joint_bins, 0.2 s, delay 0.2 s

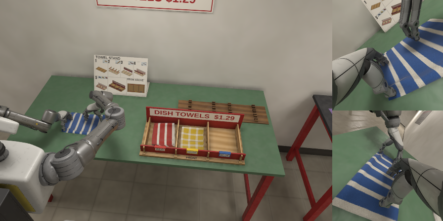R joints 72 32 -77 60 117 -53 -62, 730 -69 54, 0 2 -100, 2 100 2, 85, tips 10 0 134, 25 102 135, 6 102 135, -11 102 132. L joints 71 41 -104 96 22 -55 106, 697 113 19, 6 0 -100, -100 0 -6, 85, tips 10 0 134, 25 -101 136, 7 -102 135, -11 -102 131. Torso joints 762. Base. Camera -464 -684 1363, 71 7 -70, 11 -99 1

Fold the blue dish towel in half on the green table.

128 128 128 128 128 128 128 209 128 128 128 128 128 128 128 128 128 128 128 128 130 127 127 126 136 130 123 209 128 128 128 128 128 128 128 128 128 128 128 128 128 128 128 128
